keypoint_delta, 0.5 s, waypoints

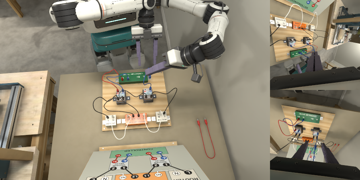R 43 694 451, 4 84 -54, 100 0 7, 60. L 45 617 353, -70 71 7, -69 -66 -30, 2. Base. Camera 930, -2 91 40, 100 2 0

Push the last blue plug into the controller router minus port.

R502512460546510515482503509 L500500500497497499503503501 B500500500
